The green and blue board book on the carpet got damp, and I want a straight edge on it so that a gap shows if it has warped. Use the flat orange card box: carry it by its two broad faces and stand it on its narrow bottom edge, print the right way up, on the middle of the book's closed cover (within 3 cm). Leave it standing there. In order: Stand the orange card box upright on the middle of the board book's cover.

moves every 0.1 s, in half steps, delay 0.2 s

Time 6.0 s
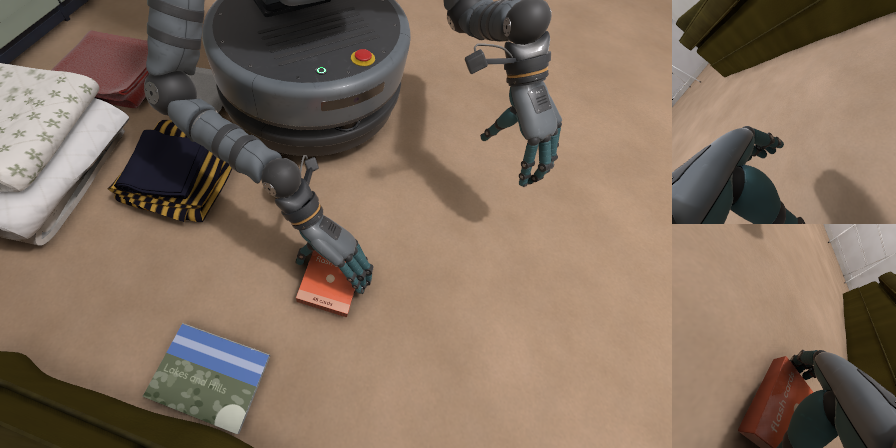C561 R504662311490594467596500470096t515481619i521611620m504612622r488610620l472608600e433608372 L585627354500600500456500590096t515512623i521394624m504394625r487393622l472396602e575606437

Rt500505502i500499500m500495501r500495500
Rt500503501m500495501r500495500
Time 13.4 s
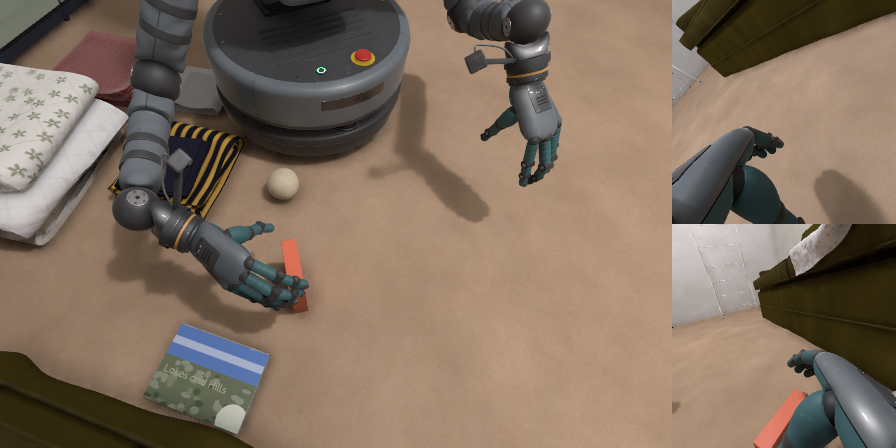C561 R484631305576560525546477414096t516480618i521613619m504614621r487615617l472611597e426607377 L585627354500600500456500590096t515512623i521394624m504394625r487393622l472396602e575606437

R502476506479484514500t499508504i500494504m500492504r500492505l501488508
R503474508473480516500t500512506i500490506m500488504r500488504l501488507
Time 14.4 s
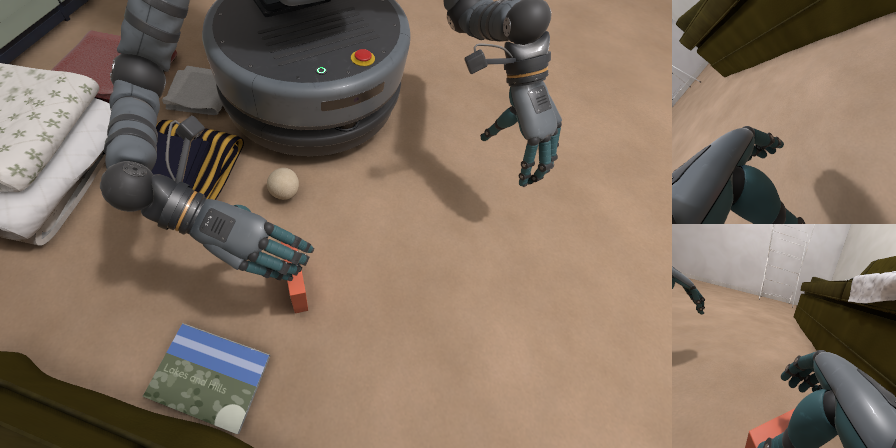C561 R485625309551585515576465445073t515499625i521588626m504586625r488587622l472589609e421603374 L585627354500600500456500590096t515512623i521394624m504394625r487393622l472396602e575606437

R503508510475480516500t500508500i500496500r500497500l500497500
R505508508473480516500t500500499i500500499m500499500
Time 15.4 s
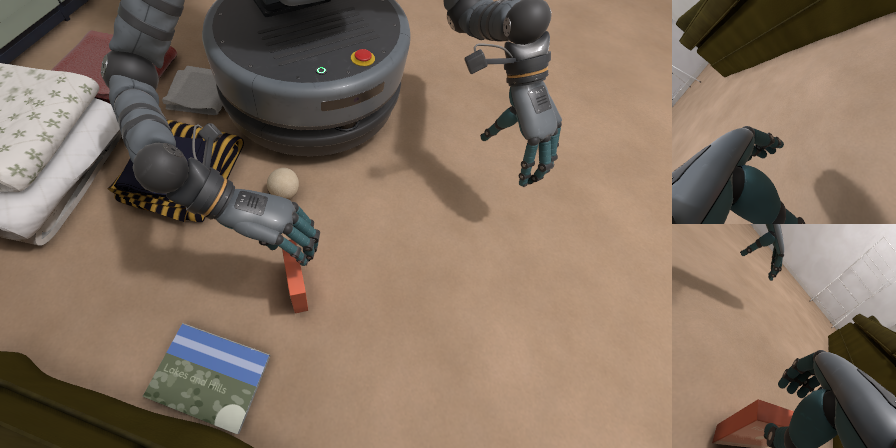C561 R486633311522596482597476494046t515516624i521577625m504578625r488579622l472581610e419601374 L585627354500600500456500590096t515512623i521394624m504394625r487393622l472396602e575606437

R504528498473482514500
R504530496473480516500
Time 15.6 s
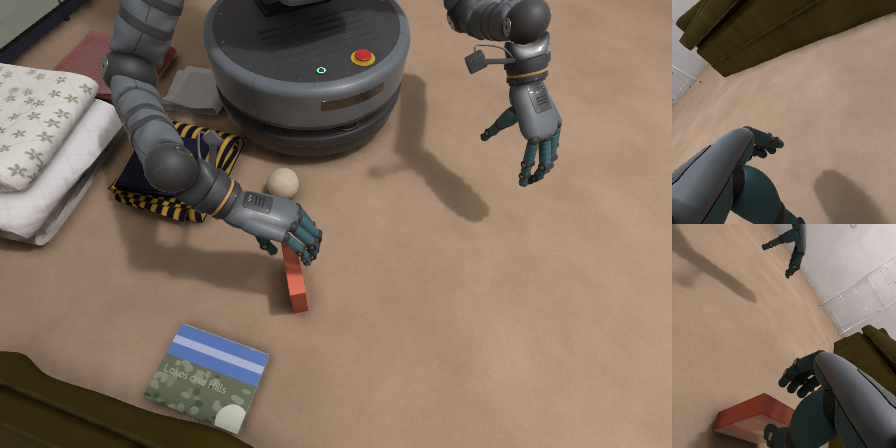C561 R486636311518595474598482504048t515516624i521578625m504579625r488579622l472581610e419601374 L585627354500600500456500590096t515512623i521394624m504394625r487393622l472396602e575606437

R503530494475480516500
R503530492475482514500
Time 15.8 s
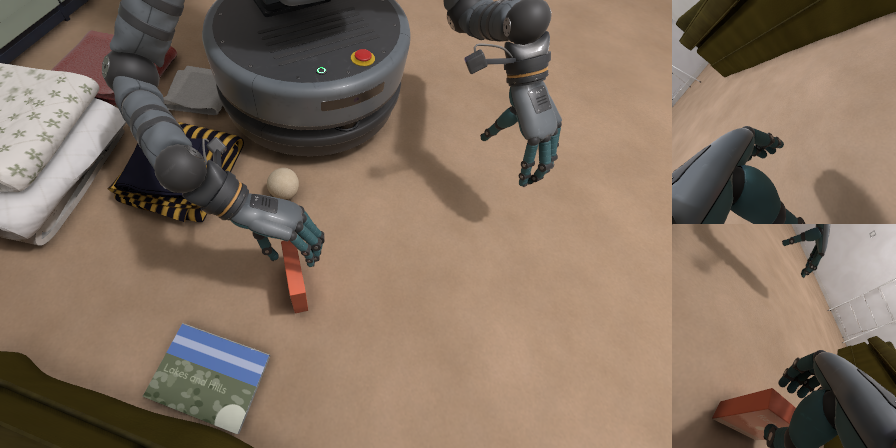C561 R486639310515593466599489512048t515516624i521578625m504579625r488579622l472581610e419601374 L585627354500600500456500590096t515512623i521394624m504394625r487393622l472396602e575606437

R503528492477484514500
R502516494487490509500
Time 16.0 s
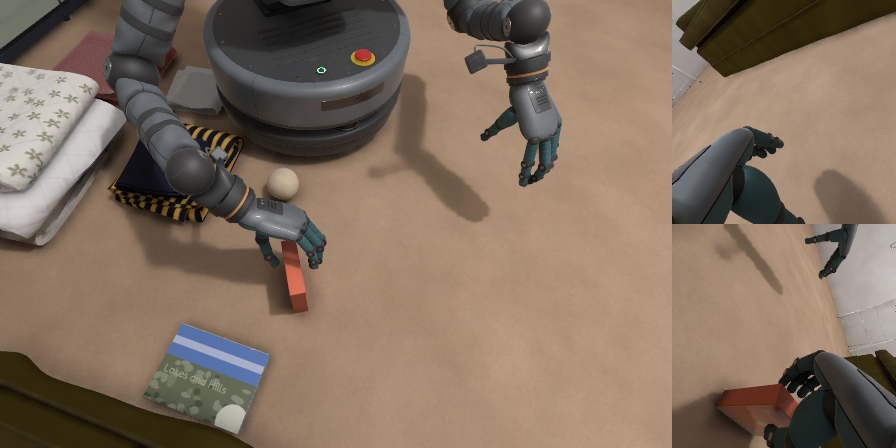C561 R487642309512590458598496521048t515516624i521578625m504579625r488579622l472581610e420601374 L585627354500600500456500590096t515512623i521394624m504394625r487393622l472396602e575606437

hold
hold
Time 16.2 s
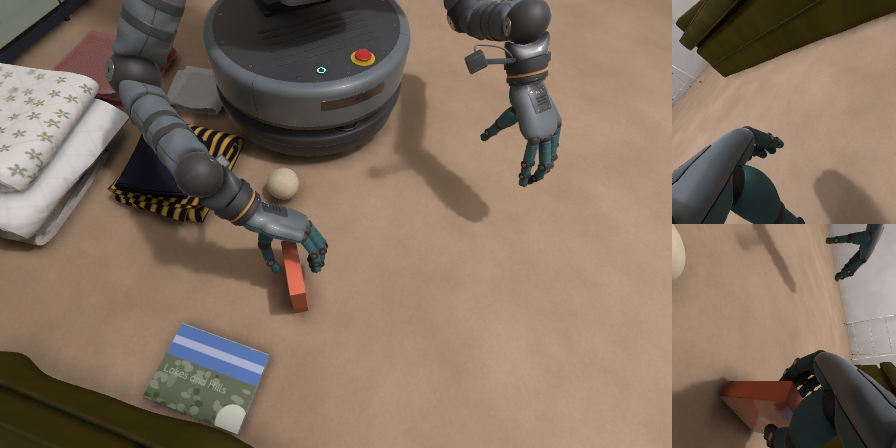C561 R487645308510587452597503526048t515516624i521578625m504579625r488579622l472581610e420602374 L585627354500600500456500590096t515512623i521394624m504394625r487393622l472396602e575606437

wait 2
Rt500503500i500497500m500497500r500497500l500499499
Rt500505500i500495500m500495500r500495500l500497499
Ri500495500m500495500r500495500l500496500
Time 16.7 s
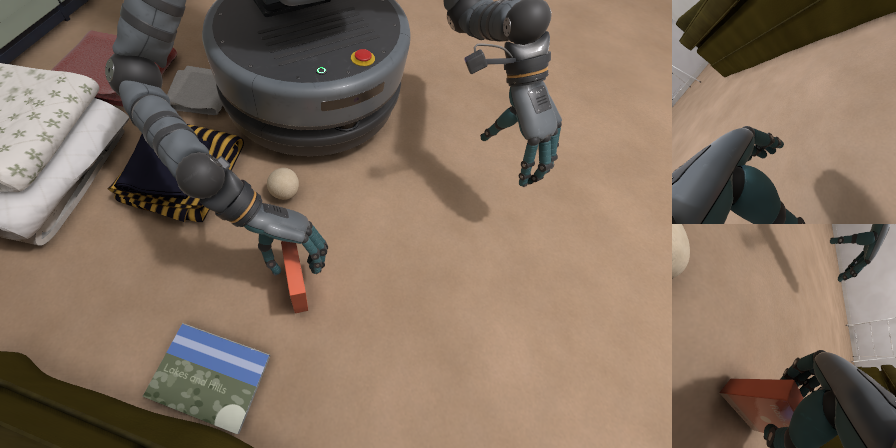C561 R487645308510587451596503527048t515516624i521578625m504579625r488579622l472581610e420602374 L585627354500600500456500590096t515512623i521394624m504394625r487393622l472396602e575606437

Rt500504500i500495500m500495500r500495500l500494500
Rt500503500i500495500m500495500r500495500l500494500
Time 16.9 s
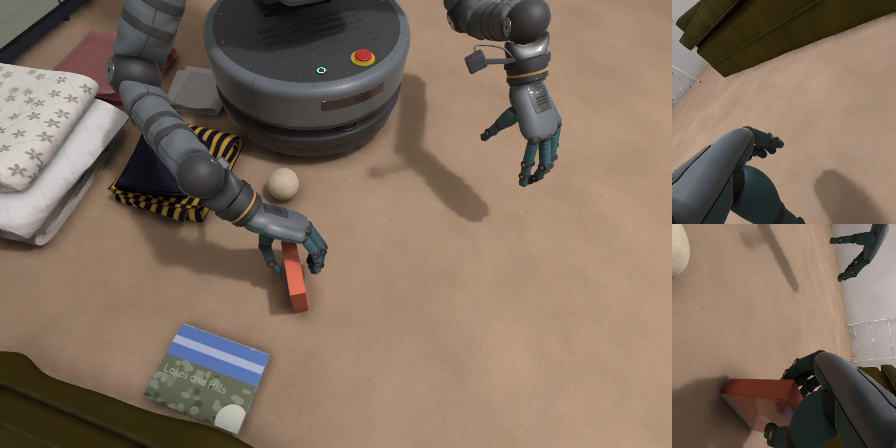C561 R487645308511587451596503527043t515518624i521576625m504576625r488576622l472580609e420602374 L585627354500600500456500590096t515512623i521394624m504394625r487393622l472396602e575606437

Rt500503500i500495500m500495500r500495500l500495500
Rt500504500i500495500m500495500r500495500l500495500
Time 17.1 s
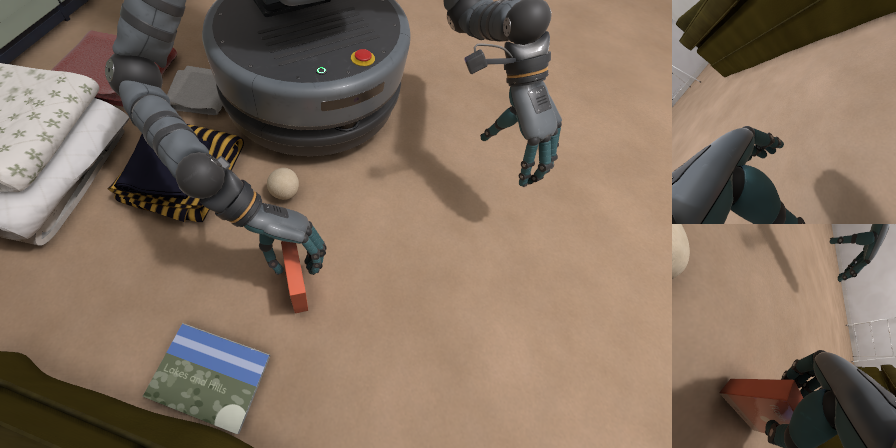C561 R487645308511587451596503527037t515520624i521573625m504573625r488573622l472576609e420602374 L585627354500600500456500590096t515512623i521394624m504394625r487393622l472396602e575606437

Ri500495500m500495500r500495500l500495500
Rt500504500i500495500m500495500r500495500l500495500
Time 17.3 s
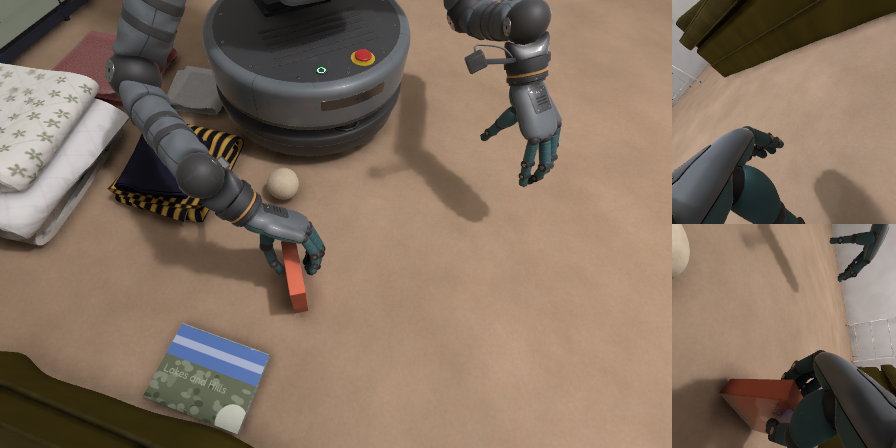C561 R487645308511587451596503527032t515522624i521569625m504569625r488570622l472573609e420602374 L585627354500600500456500590096t515512623i521394624m504394625r487393622l472396602e575606437

Rt500504500i500495500m500495500r500495500l500495500
Rt499500500i500497500m500495500r500495500l500495500
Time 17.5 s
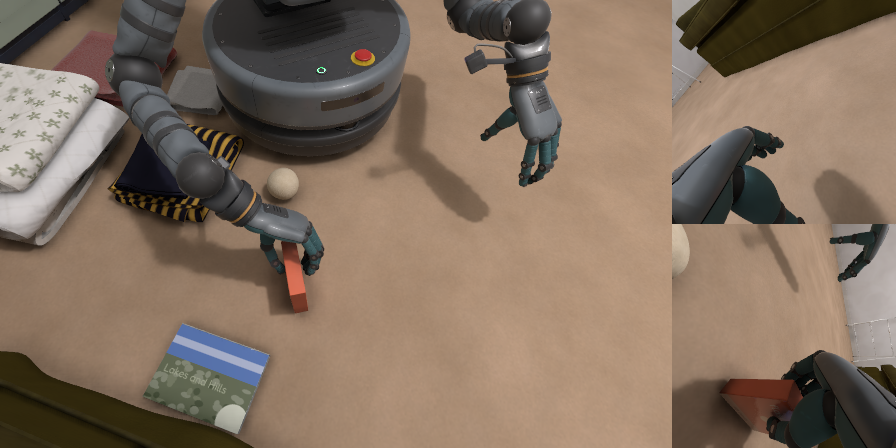C561 R487645308511587451596503527027t515524624i521566625m504566625r488567622l472569609e420602374 L585627354500600500456500590096t515512623i521394624m504394625r487393622l472396602e575606437

Rt500501500i500499500m500499500r500494500l500494500
Rt500510498i500496499m500499499
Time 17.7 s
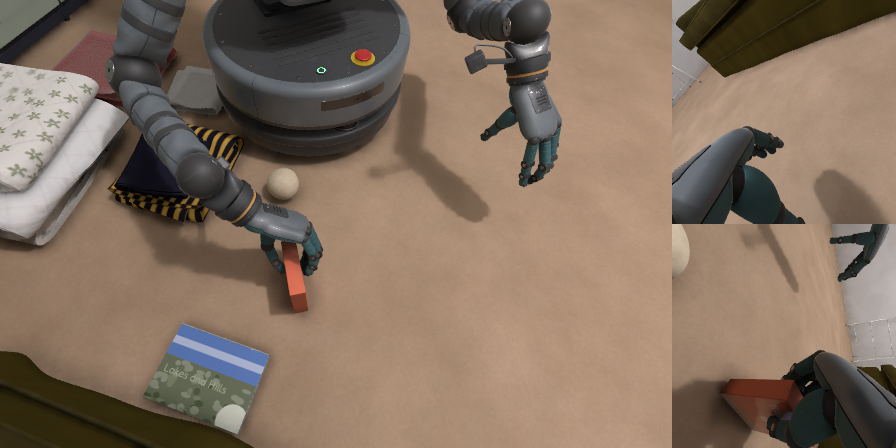C561 R487645308511587451596503526024t516525624i521564626m504564625r488564622l472567609e420602374 L585627354500600500456500590096t515512623i521394624m504394625r487393622l472396602e575606437

Rt501518495i500493497m500498498r500498499
R500498500t502523494i500490497m500496498r500496498
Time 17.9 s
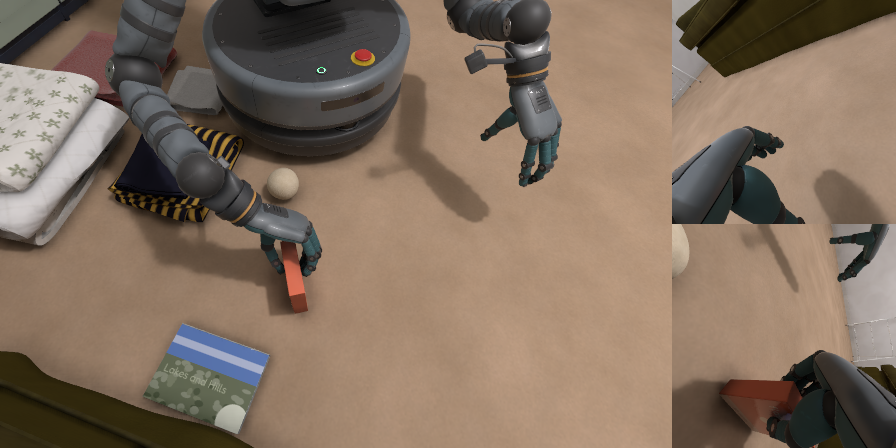C561 R487645308511587451596503527024t515524625i521563626m504562626r488561622l472563609e420602374 L585627354500600500456500590096t515512623i521394624m504394625r487393622l472396602e575606437

R496482494498504500500t501520494
R489464487498510500500t501520494i499488496m500494498r501496499l500499500
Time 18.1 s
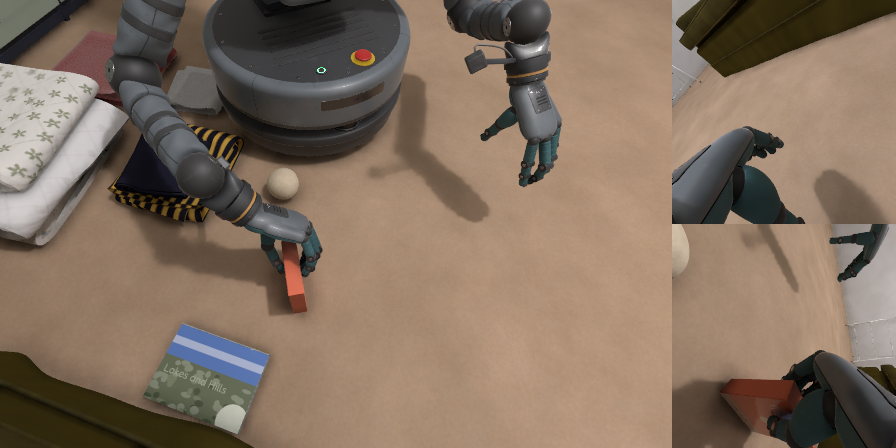C561 R487645308511587451596503527022t516526624i521563625m504562625r487560622l472561609e420602374 L585627354500600500456500590096t515512623i521394624m504394625r487393622l472396602e575606437

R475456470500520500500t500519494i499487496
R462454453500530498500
